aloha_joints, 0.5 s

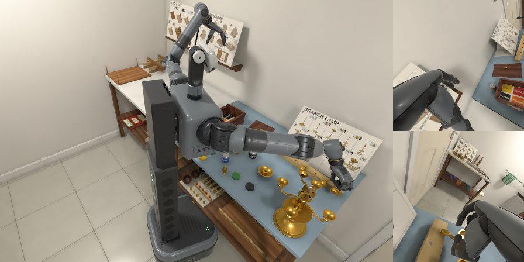R joints 83 49 -111 65 74 -72 127, 695 -399 71, 4 -1 -100, 9 -100 1, 7, tips 17 29 108, 25 63 109, 6 44 75, -13 40 66. L joints 2 88 52 94 97 -107 -4, 398 549 496, 1 0 -100, -98 20 -1, 96, tips 17 13 122, 29 -106 123, 6 -107 125, -18 -107 121. Torso joints 635. Base. Camera -264 -772 966, 31 71 -63, 93 -36 5
[0.040, 1.542, 0.914, 1.637, 1.686, -1.875, -0.069, 1.00, 0.017, 0.013, 0.122, 0.029, -0.106, 0.123, 0.006, -0.107, 0.125, -0.018, -0.107, 0.121, 1.442, 0.859, -1.944, 1.137, 1.295, -1.265, 2.218, 0.08, 0.017, 0.029, 0.108, 0.025, 0.063, 0.109, 0.006, 0.044, 0.075, -0.013, 0.040, 0.066, 0.635, 0.000, 0.000, 0.000]

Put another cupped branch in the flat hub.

[0.040, 1.540, 0.915, 1.639, 1.685, -1.874, -0.068, 1.00, 0.017, 0.013, 0.122, 0.029, -0.106, 0.123, 0.006, -0.107, 0.125, -0.018, -0.107, 0.121, 1.368, 0.712, -1.963, 0.910, 1.336, -1.199, 2.164, 0.07, 0.017, 0.030, 0.108, 0.025, 0.063, 0.109, 0.006, 0.044, 0.075, -0.013, 0.040, 0.066, 0.635, 0.000, 0.000, 0.000]
